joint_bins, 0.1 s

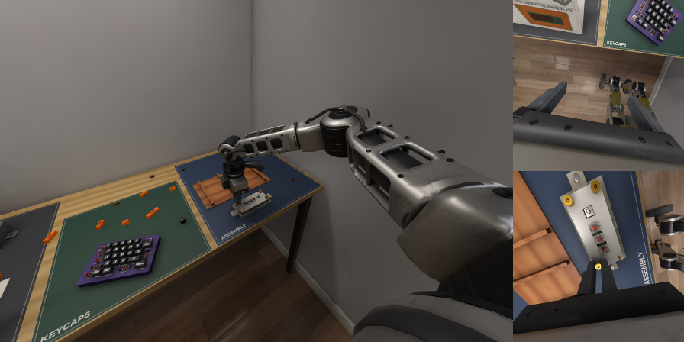R joints 92 30 -113 73 -82 70 134, 535 -191 858, 0 0 -100, -100 4 0, 11. L joints 0 115 16 128 -61 87 -139, 297 313 1080, 0 0 -100, 0 -100 0, 110. Torso joints 411. Base. Head -29 36. Camera 117 -42 1301, 71 -39 -58, -48 -88 0

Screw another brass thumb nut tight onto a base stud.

128 128 128 128 128 128 148 60 128 128 128 128 128 128 128 255 128 128 128 128 128 128
